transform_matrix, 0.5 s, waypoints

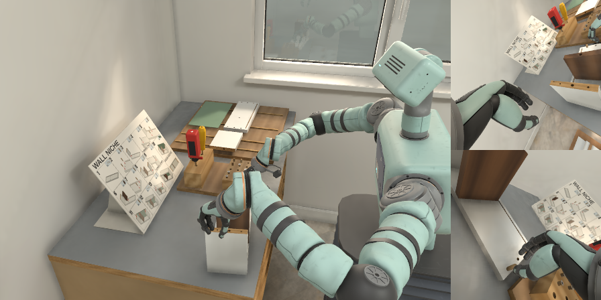R 508 -112 59, 0 0 -100, 91 41 0, 20, tips 12 23 105, 20 55 106, 6 56 105. L 498 296 264, 0 0 -100, -94 34 0, 20, tips 12 -23 104, 20 -55 105, 6 -56 106. Base. Camera 296 938 912, 22 -82 -52, -97 -25 -2
right matrix: -0.409 0.913 0.003 0.508 0.913 0.409 0.004 -0.112 0.002 0.004 -1.000 0.059; gripper: 0.020; thumb: 0.012 0.023 0.105; index: 0.020 0.055 0.106; middle: 0.006 0.056 0.105
left matrix: -0.343 -0.939 0.000 0.498 -0.939 0.343 -0.002 0.296 0.002 -0.001 -1.000 0.264; gripper: 0.020; thumb: 0.012 -0.023 0.104; index: 0.020 -0.055 0.105; middle: 0.006 -0.056 0.106
base: 0.000 0.000 0.000

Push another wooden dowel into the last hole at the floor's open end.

right matrix: -0.409 0.913 0.003 0.516 0.913 0.409 0.004 -0.109 0.003 0.005 -1.000 0.048; index: 0.020 0.056 0.106
left matrix: -0.343 -0.939 0.003 0.498 -0.939 0.343 0.000 0.296 -0.002 -0.003 -1.000 0.264; gripper: 0.021; thumb: 0.013 -0.023 0.104; middle: 0.006 -0.055 0.106
base: 0.000 0.001 0.000
